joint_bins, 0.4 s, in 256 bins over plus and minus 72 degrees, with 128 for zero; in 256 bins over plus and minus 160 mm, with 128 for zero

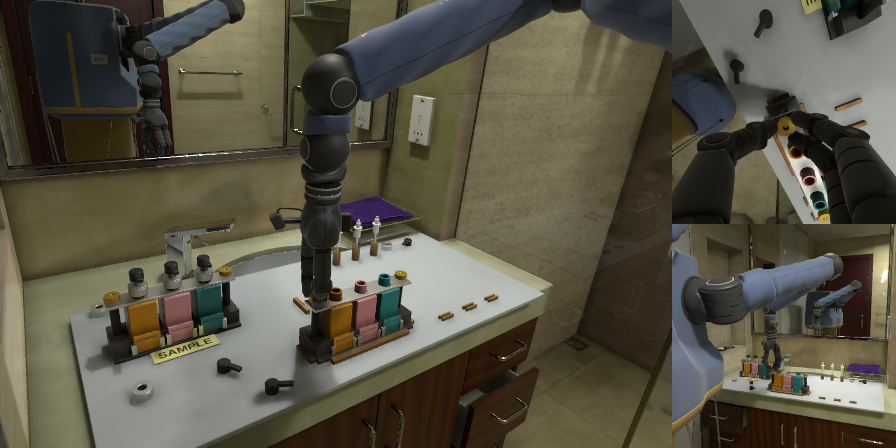R joints 113 37 -127 114 -63 6 -162, 700 -216 945, 2 -1 -100, 82 -56 2, 14, tips 0 -19 177, 15 18 177, -15 17 178. Torso joints 732. Base. Camera 192 242 1348, 67 -65 -37, -68 -73 6

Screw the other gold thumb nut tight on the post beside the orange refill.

124 130 134 126 124 128 186 0 128 130 127 128 127 128 128 127 127 129 128 128 128
